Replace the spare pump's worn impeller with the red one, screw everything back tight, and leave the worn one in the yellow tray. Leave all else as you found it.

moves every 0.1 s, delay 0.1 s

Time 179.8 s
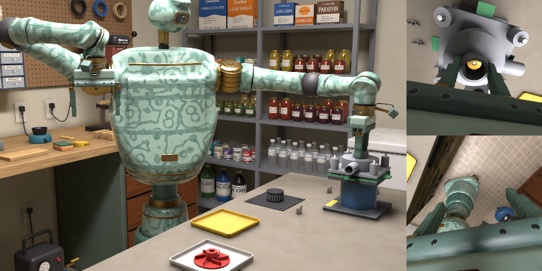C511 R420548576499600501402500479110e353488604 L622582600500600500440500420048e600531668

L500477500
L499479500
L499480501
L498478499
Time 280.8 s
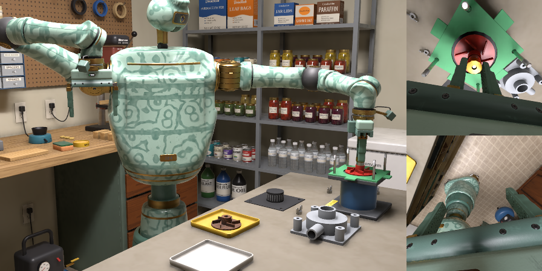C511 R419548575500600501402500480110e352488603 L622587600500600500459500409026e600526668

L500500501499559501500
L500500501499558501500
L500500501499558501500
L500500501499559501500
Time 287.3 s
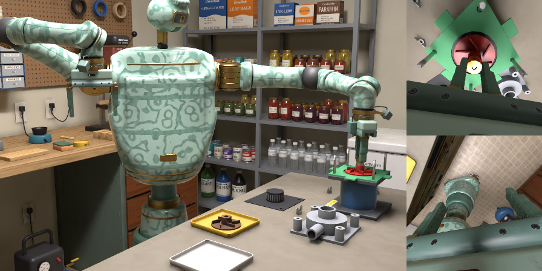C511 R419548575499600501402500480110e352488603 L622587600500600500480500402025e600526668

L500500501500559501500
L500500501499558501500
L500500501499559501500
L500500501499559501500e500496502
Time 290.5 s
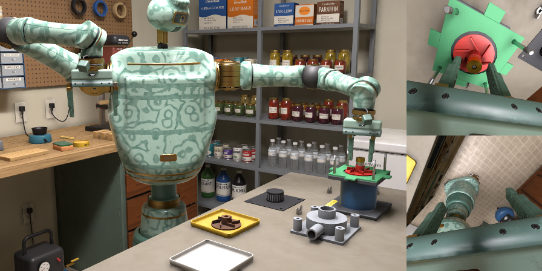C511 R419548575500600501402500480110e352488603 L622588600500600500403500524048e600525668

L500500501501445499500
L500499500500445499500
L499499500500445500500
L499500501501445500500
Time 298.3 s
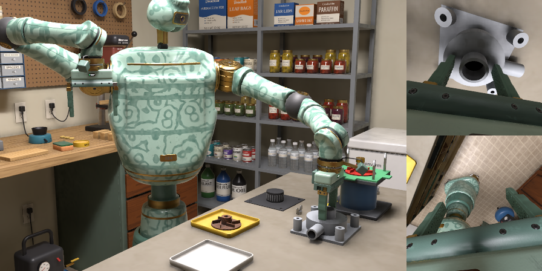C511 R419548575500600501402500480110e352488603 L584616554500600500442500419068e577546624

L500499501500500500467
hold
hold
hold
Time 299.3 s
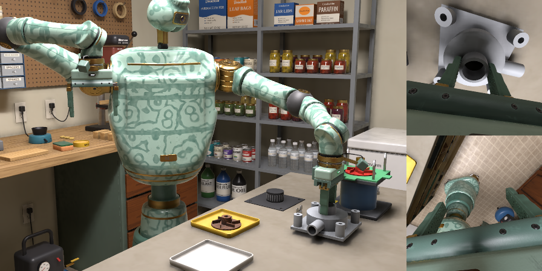C511 R419548575499600501402500480110e352488603 L584609554500600500442500419047e579543625

L504447505
L507444508
L511444513
L514446518
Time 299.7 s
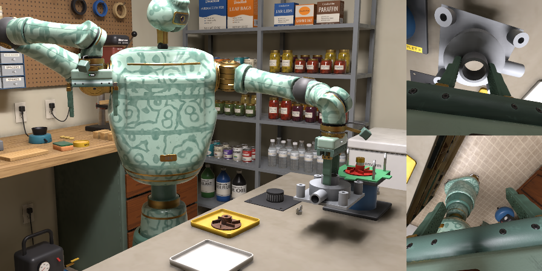C511 R419548575500600501402500480110e352488603 L587586557501600500442500419047e585531630

L518450523
L522454528
L527459533
L530466537
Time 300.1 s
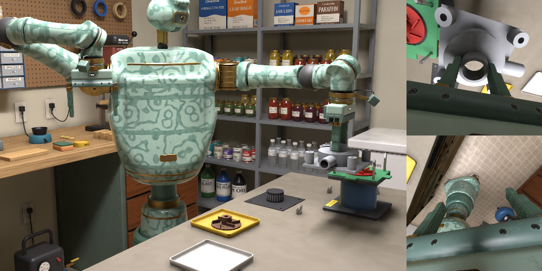C511 R419548575500600501402500480110e352488603 L597567569501600500442500419047e592522641

L533474540
L535482542
L536491544
L535499544
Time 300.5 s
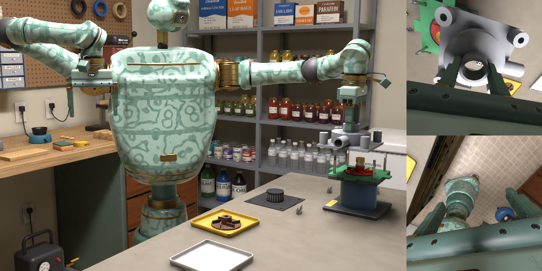C511 R419548575500600501402500480110e352488603 L612560587501600500442500419047e597519656

L531510538
L525518531
L514520518
L505516507
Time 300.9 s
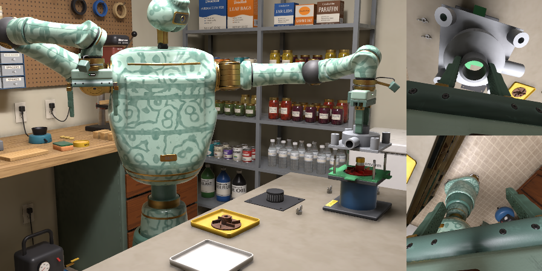C511 R419548575500600501402500480110e352488603 L622567600500600500442500419047e599522667

L499507501
L499501500
hold
hold
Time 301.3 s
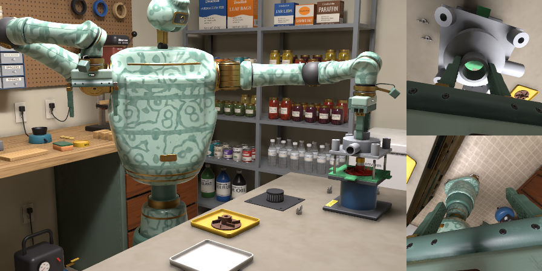C511 R419548575499600501402500480110e352488603 L622569600500600501442501419047e599522667

hold
L499500501
L499502501
L500504501
L500504501
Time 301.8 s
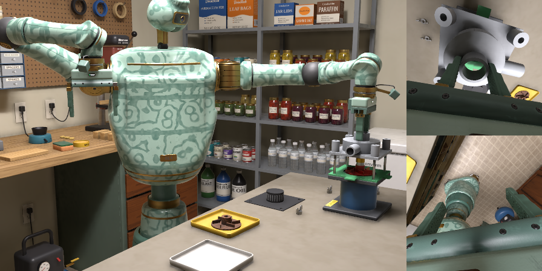C511 R419548575499600501402500480110e352488603 L622571600500600500442501419047e599523668

L500504501
L499504500
L499504500
L499504500
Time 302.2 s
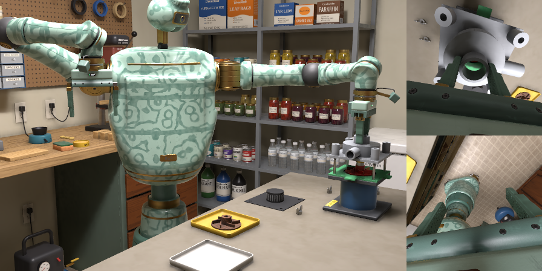C511 R419548575499600501402500480110e352488603 L622573600500600501442501419047e600523668

L500504501
L500504501
L499504501
L499503500
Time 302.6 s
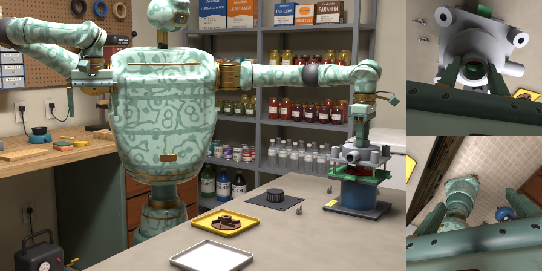C511 R419548575499600501402500480110e352488603 L622576600500600501442501419047e600524668

L500503500
L500504501
L499504501
L499504501
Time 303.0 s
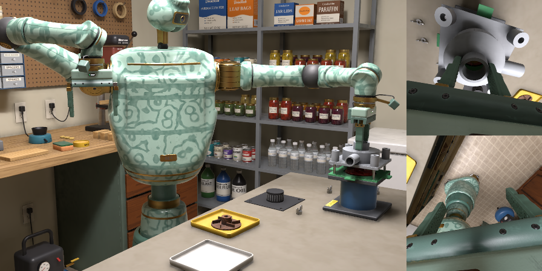C511 R419548575499600501402500480110e352488603 L622578600500600501442501419047e600524668

L500504500
L500504501
L499504501
L499504501
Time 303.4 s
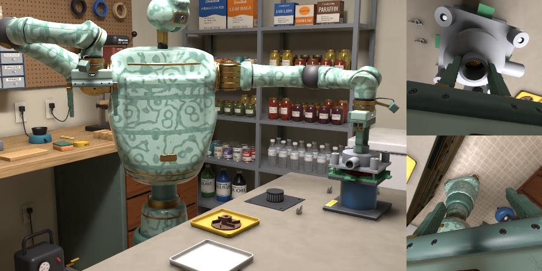C511 R419548575499600501402500480110e352488603 L622581600500600501442501419047e600525668

L499504500
L500504500
L500504500
L500504501
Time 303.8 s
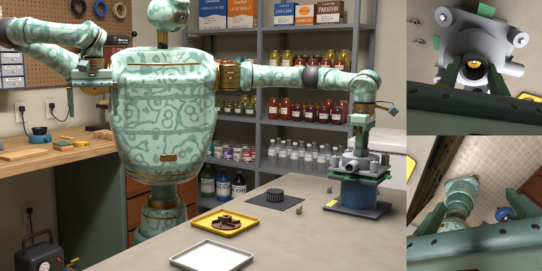C511 R419548575499600501402500480110e352488603 L622583600500600501442501419047e600526668

L500503501
L499503501
L499503500
L499503500
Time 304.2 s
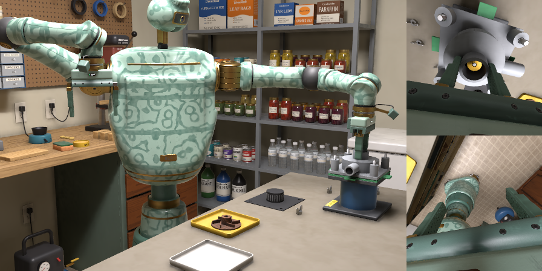C511 R419548575500600501402500480110e352488603 L622585600500600500442501419047e600526668

L500502501
hold
L500499500
hold
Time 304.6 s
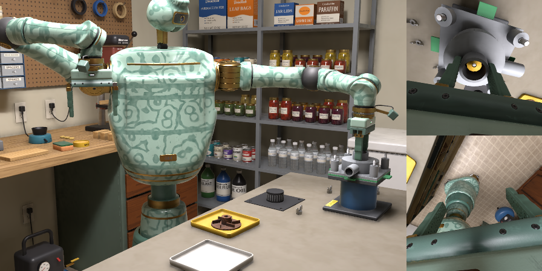C511 R419548575500600501402500480110e352488603 L622585600500600500442500419047e599526668

hold
hold
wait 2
L500500501500500500519
hold
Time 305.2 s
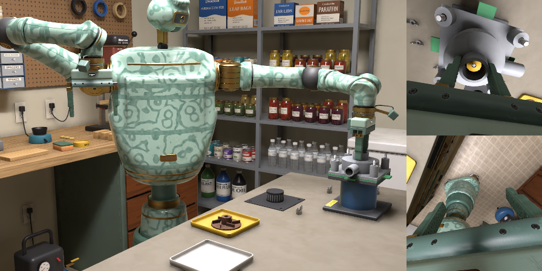C511 R419548575500600501402500480110e352488603 L622585599500600500442500419049e600526668

hold
hold
L500498501
L499492501
L499483500
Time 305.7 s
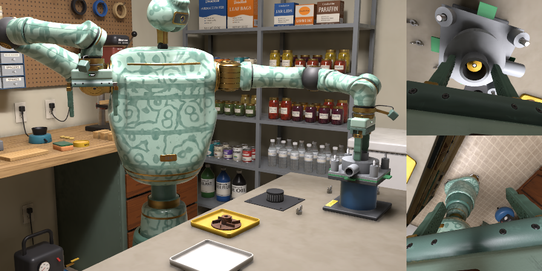C511 R419548575500600501402500480110e352488603 L622585600500600500442501419066e600526668

L497473501
L491468503500500500512
L477476508
L463488512
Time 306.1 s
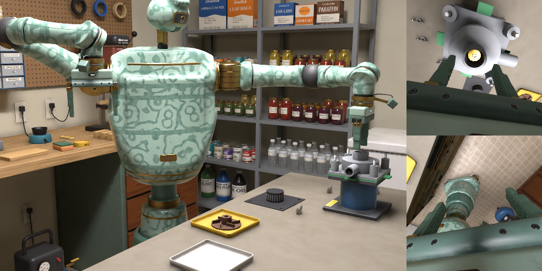C511 R419548575499600501402500480110e352488603 L619574601501600500442500419079e600524671

L455503516
L452515517
L452522517
L452525516
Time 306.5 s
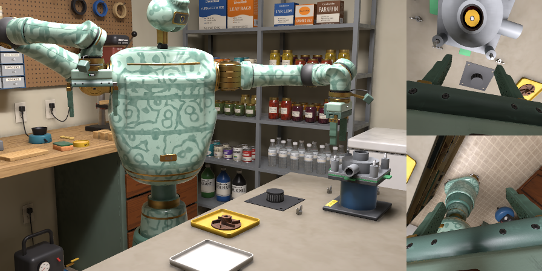C511 R419548575500600501402500480110e352488603 L600576607501600500442501419078e600524680

L453528516500501501500
L454531515
L456533515
L457533515
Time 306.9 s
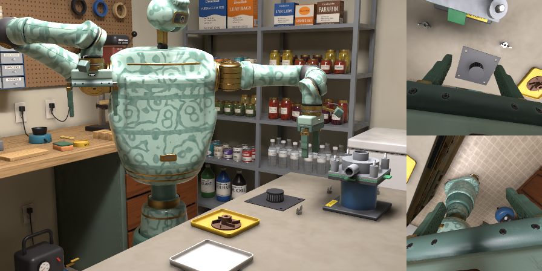C511 R419548575500600501402500480110e352488603 L580589613501600499441500419078e599525683

L458535514
L461538513
L469537511
L477535508500501500500
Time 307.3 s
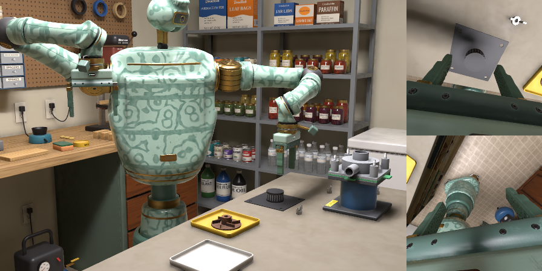C511 R419548575500600501402500480110e352488603 L563605619500600500441500419078e600530677

L488528505
L496519502
L500509501e499501495
L500503500e500498497
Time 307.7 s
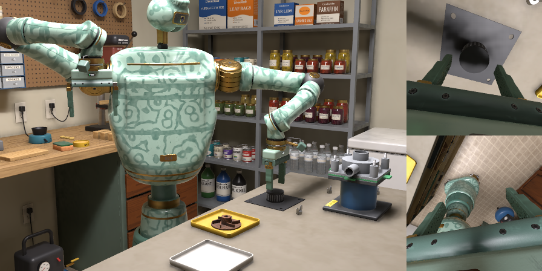C511 R419548575500600501402500480110e352488603 L559616621500600500440500420078e599533673

hold
hold
L500507500
L500514500
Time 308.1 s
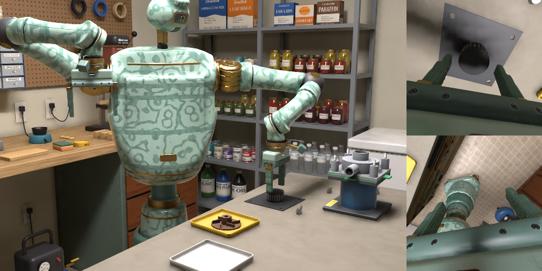C511 R419548575500600501402500480110e352488603 L559616621500600500440500420078e599533673

L500518501
L499518501
L499513501
L500505500
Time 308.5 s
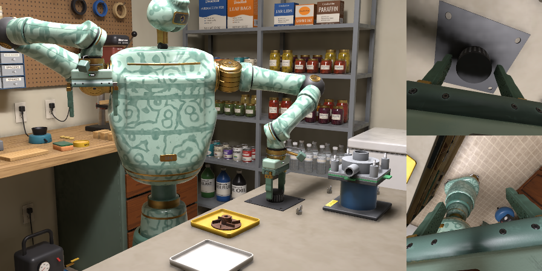C511 R419548575500600501402500480110e352488603 L558624621500600500440500420078e599536670

hold
L500500500
L500500500500500500467
hold
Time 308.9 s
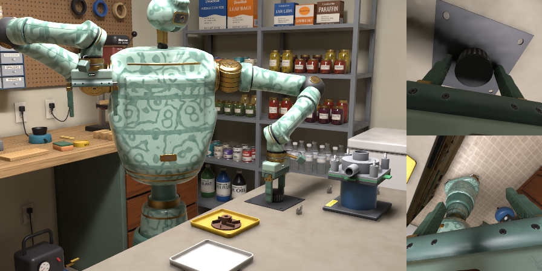C511 R419548575500600501402500480110e352488603 L559625621500600500440500420076e599536670

hold
hold
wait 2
L500491500
L500481500
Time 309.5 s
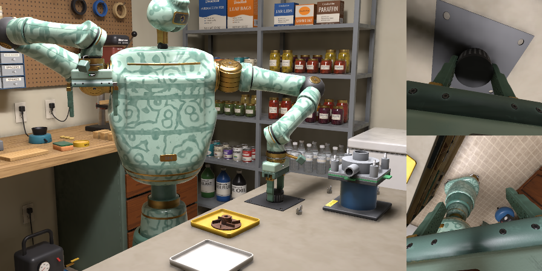C511 R419548575500600501402500480110e352488603 L559624621500600500440500420058e599535671

L501467500
L503454499
L508445498
L514443496501499501500
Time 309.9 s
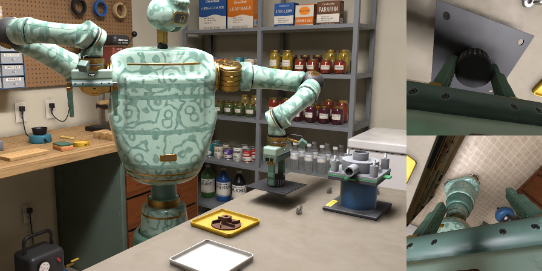C511 R419548575500600501402500480110e352488603 L560605620500600499440500420058e600529677

L520445493
L526447491
L533452489500499500500
L540457487
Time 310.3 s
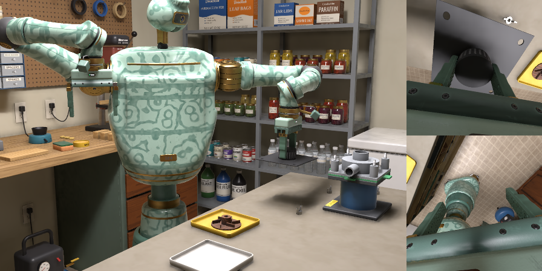C511 R419548575500600501402500480110e352488603 L571583616500600500441500419058e599525683

L546463485500499500500
L550469483500498500500
L552478482
L555484481500498499500
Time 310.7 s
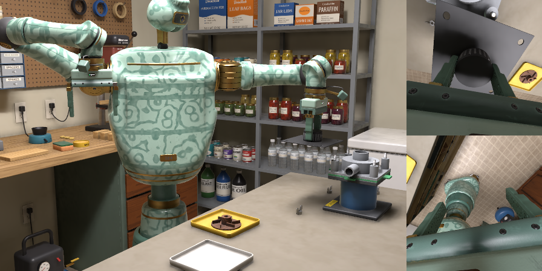C511 R419548575500600501402500480110e352488603 L592570610499600500443499418058e600523681

L557492481
L556500482
L552510484499498499500e501498478
L542518487
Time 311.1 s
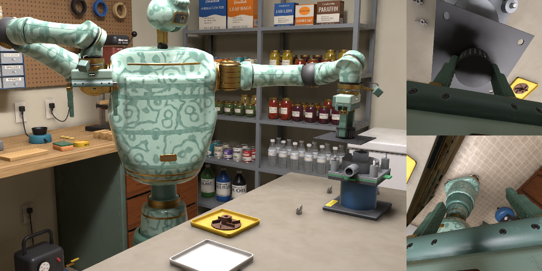C511 R419548575500600501402500480110e352488603 L616570602498600500445499417058e600523671

L525520492
L509519497
L502510500
hold
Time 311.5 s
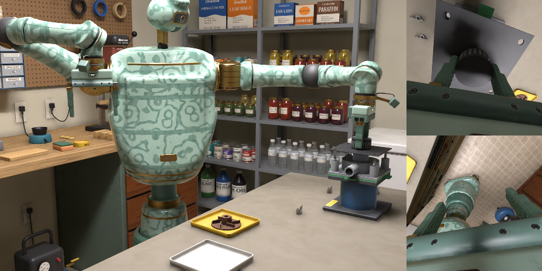C511 R419548575500600501402500480110e352488603 L622577600500600500445500416058e600524668

L500500501
hold
hold
hold
L500500500
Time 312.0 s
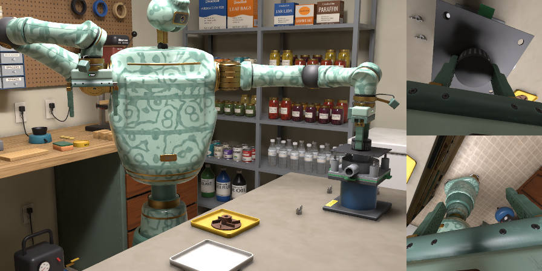C511 R419548575500600501402500480110e352488603 L622577600500600500445500416058e600525668

L500502500
L500504500
L500504500
L500504501
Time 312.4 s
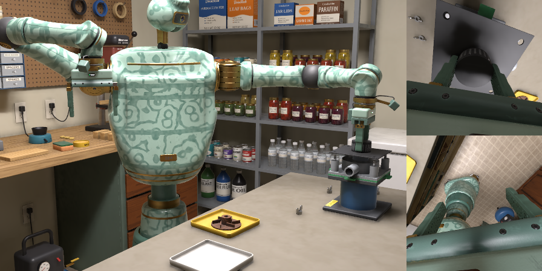C511 R419548575500600501402500480110e352488603 L622579599500600500445500416058e600525668

L500505501
L500505501
L500504500
L500504500
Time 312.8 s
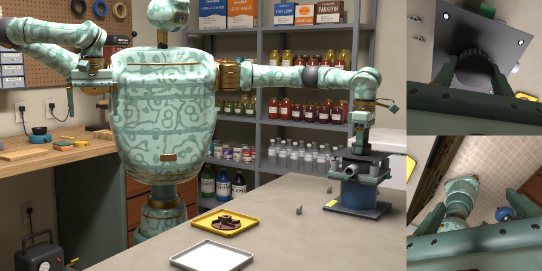C511 R419548575500600501402500480110e352488603 L622581600500600500445500416058e600525668

L500504500
L500505501
L500505501
L500505500
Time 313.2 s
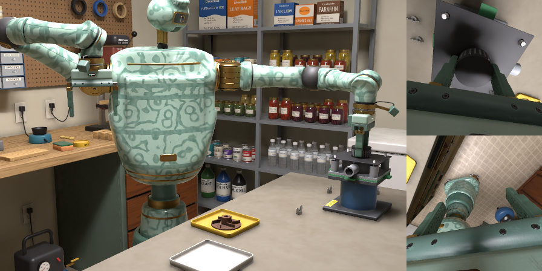C511 R419548575500600501402500480110e352488603 L622583600500600500445500416058e600526668

L499504500
L499503500
hold
L500500500500500501500
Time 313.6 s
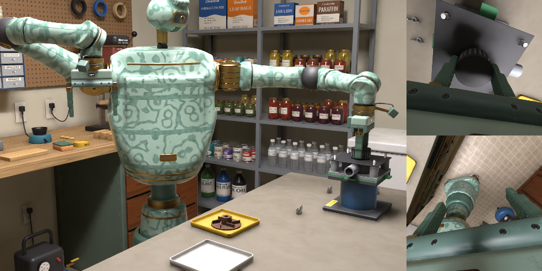C511 R419548575500600501402500480110e352488603 L622584600501600500445501416058e599526668

hold
hold
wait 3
L500500500499500501518
hold
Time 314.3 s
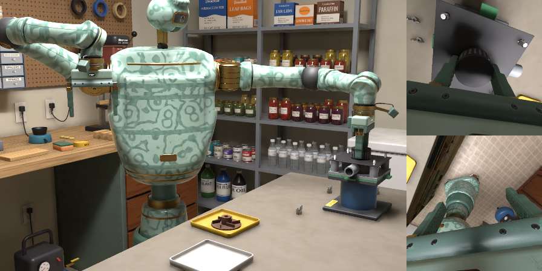C511 R419548575500600501402500480110e352488603 L622584600501600500446500416060e600526668

hold
hold
L499495501
L499488501
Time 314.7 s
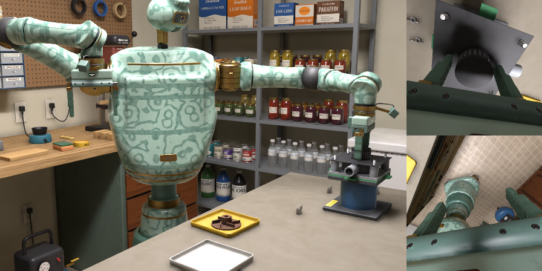C511 R419548575500600501402500480110e352488603 L622584600500600500445500416076e600526668

L498481500
L495478499
L485477497500501500500
L469478493
